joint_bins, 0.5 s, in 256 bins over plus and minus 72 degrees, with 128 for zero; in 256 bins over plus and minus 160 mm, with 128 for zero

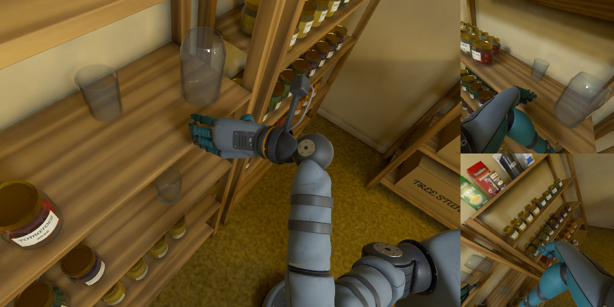R joints 129 49 -49 100 110 -91 115, 315 -70 1401, 7 91 -40, 96 -18 -23, 96, tips 15 -12 123, 21 106 124, 4 106 125, -13 107 122, -28 104 102. L joints 46 123 -15 110 75 -74 120, 365 508 1268, 81 5 -58, 7 -100 0, 96, tips 15 12 123, 21 -106 124, 4 -107 125, -13 -107 121, -28 -104 102. Torso joints 706. Camera -26 600 1708, 56 -18 -81, -11 -98 14

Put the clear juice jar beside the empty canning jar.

128 128 128 128 128 128 128 255 128 128 128 128 128 128 128 128 128 128 128 128 128 128 128 94 125 154 102 129 136 121 255 128 128 128 128 128 128 128 128 128 128 128 128 128 128 128 128
